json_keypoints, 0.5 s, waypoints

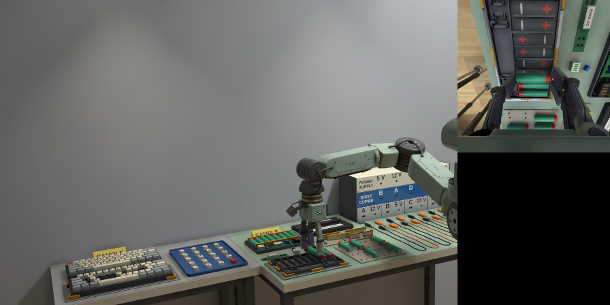R 629 214 850, 0 0 -100, 97 -25 0, 64. Camera -548 1328 1453, 81 -56 -18, -58 -82 -6
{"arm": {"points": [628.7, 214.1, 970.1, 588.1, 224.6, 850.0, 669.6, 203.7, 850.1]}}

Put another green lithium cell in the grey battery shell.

{"arm": {"points": [627.8, 214.6, 955.3, 589.5, 224.6, 835.2, 666.6, 204.8, 835.4]}}
